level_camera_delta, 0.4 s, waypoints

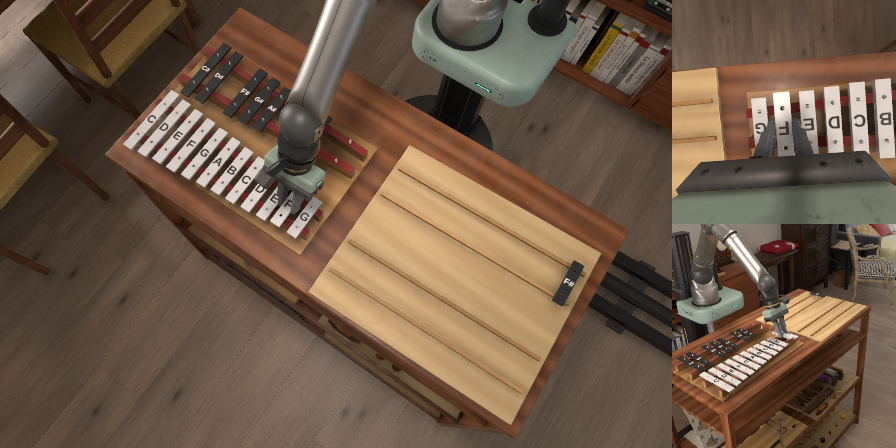R -120 1011 403, -19 94 -29, -83 0 56, 22. Base. Camera 1942, -2 94 33, 100 2 0

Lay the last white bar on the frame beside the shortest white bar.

R500509500500500500491 B500500500
